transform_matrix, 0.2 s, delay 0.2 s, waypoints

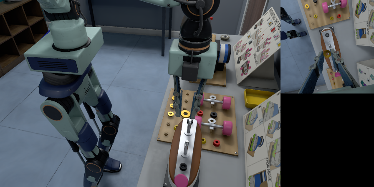R 486 -309 286, 0 1 -100, 100 -8 0, 24. Base. Camera 462 -741 684, -17 76 -63, 98 18 -4
matrix: 0.084 0.996 0.002 0.486 0.996 -0.084 0.014 -0.309 0.014 0.000 -1.000 0.286; gripper: 0.024
base: 0.000 0.000 0.000

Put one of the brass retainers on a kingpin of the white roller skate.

matrix: 0.085 0.996 0.000 0.491 0.996 -0.085 0.005 -0.374 0.005 -0.001 -1.000 0.286; gripper: 0.000
